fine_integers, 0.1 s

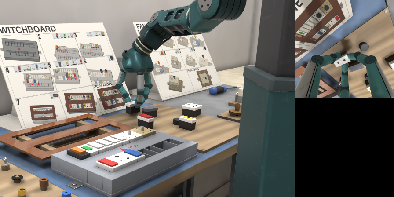R 514 231 41, 1 0 -100, -36 -93 0, 23, tips 0 -21 152, 16 9 151, -17 10 152. Base. Camera -674 335 340, 97 -11 -23, -11 -99 4
51411,23123,4121,30892,-5703,96,2250,0,-2053,15175,1593,920,15094,-1708,986,15171,0,0,0

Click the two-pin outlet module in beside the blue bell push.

51151,23098,6944,30891,-5715,81,703,0,-1282,14879,851,453,14737,-748,409,14711,20,-6,-1
